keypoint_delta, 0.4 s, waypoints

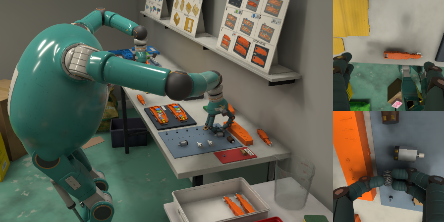R 221 655 1314, 21 98 6, -93 22 -29, 10, tips 0 -15 129, 12 13 130, -12 13 131. L -137 555 1726, -1 100 0, 30 0 -95, 126, tips 0 75 145, 12 -74 147, -12 -74 147. Base. Camera 661, -1 39 92, 100 2 0

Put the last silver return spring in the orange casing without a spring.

R495475506488503495507498502t500503498i500497499m500498499
